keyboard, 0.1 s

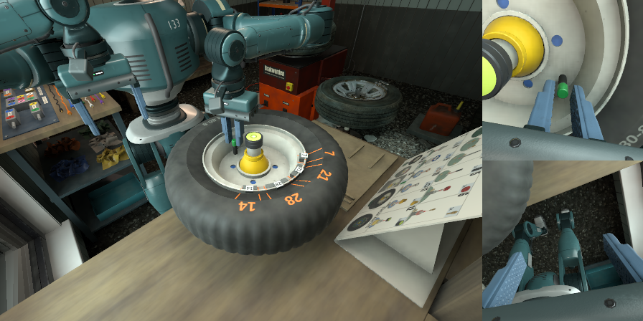R -272 236 417, 0 100 0, -83 0 -55, 90. L -36 324 453, 0 100 0, -89 0 45, 20. Base. Camera 526, -4 66 75, 100 6 0

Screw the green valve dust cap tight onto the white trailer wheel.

L> q12
